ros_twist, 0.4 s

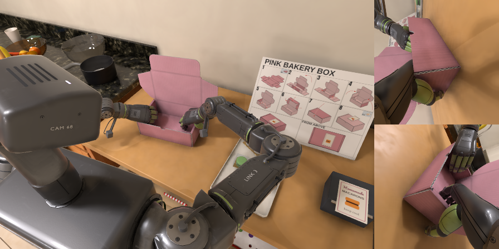R 546 -23 19, 30 1 -95, -6 100 -1, 72, tips 15 2 124, 18 89 125, 4 89 125, -13 84 122, -27 86 109. L 539 195 27, 72 6 -69, -9 100 0, 15, tips 14 -30 125, 21 -59 125, 5 -60 125, -13 -61 121, -27 -61 109. Base. Camera -79 -308 714, 64 33 -69, 40 -92 -7

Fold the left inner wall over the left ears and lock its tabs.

right_twist: {linear: {x: 0.000, y: 0.000, z: 0.000}, angular: {x: 0.00, y: 0.00, z: 0.00}}
right_gripper: {position: 0.071}
right_thumb: {thumb_x: 0.000, thumb_y: 0.000, thumb_z: 0.000}
right_index: {index_x: 0.000, index_y: 0.000, index_z: 0.000}
right_middle: {middle_x: 0.000, middle_y: 0.000, middle_z: 0.000}
right_ring: {ring_x: 0.000, ring_y: 0.000, ring_z: 0.000}
right_little: {little_x: 0.000, little_y: 0.000, little_z: 0.000}
left_twist: {linear: {x: -0.001, y: -0.002, z: 0.019}, angular: {x: -0.01, y: 0.02, z: 0.00}}
left_gripper: {position: 0.025}
left_thumb: {thumb_x: 0.002, thumb_y: 0.015, thumb_z: -0.003}
left_index: {index_x: 0.000, index_y: -0.020, index_z: 0.000}
left_middle: {middle_x: 0.000, middle_y: -0.017, middle_z: 0.000}
left_ring: {ring_x: 0.000, ring_y: -0.020, ring_z: 0.000}
left_little: {little_x: 0.000, little_y: -0.022, little_z: 0.000}
cmd_vel: {linear: {x: 0.000, y: 0.000}, angular: {z: 0.000}}
